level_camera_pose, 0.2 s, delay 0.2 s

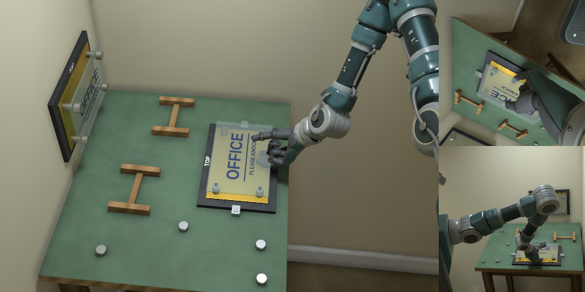R 111 994 942, -91 26 33, 28 96 0, 21, tips 14 34 126, 22 100 124, 5 40 64, -13 94 122, -21 37 55. Base. Camera 1919, 1 73 68, 100 -1 0
R528749486409526533528596500021t500500500i500500500m500500500r500500500l500500500 B500500500

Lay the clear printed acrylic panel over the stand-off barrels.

R528749486410526533528596500010t501506498i501492502m501499500r500501500
